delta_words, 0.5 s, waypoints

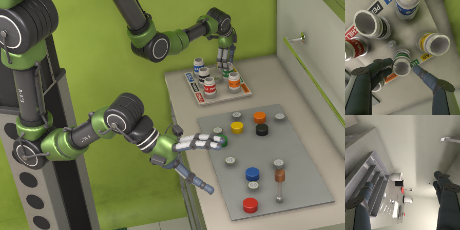R 4 841 1000, 91 20 -36, 19 -98 -8, 126, tips 0 -75 146, 12 74 147, -12 74 147. L 104 1155 2004, -1 100 -1, 47 1 88, 43, tips 0 31 146, 12 -29 146, -12 -29 147. Base. Camera 1246, -6 57 82, 99 10 0

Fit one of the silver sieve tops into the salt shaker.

R right 0 tipaway 0i500500500m500500500 L right 1 up 34 near 25 ccw 1 open 12t500505500i500494500m500495500 B500501500
